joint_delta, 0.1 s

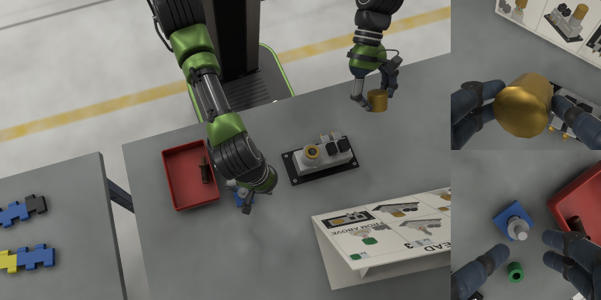R joints -1 29 61 22 -76 122, 649 -199 120, -13 -21 -97, -53 -81 25, 30, tips 0 -24 146, 12 23 147, -12 23 147. L joints -5 -6 113 27 -62 97, 573 169 212, 58 20 -79, 33 -95 0, 41, tips 0 31 145, 12 -27 145, -12 -28 145. Torso joints 808. Base. Camera 868 -265 1044, -34 5 -94, 33 94 -6

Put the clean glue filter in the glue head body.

R501502482503516492499t500500500i500500500m500500500 L500501500500499500486t500467487i500524492m500527490 B500500500
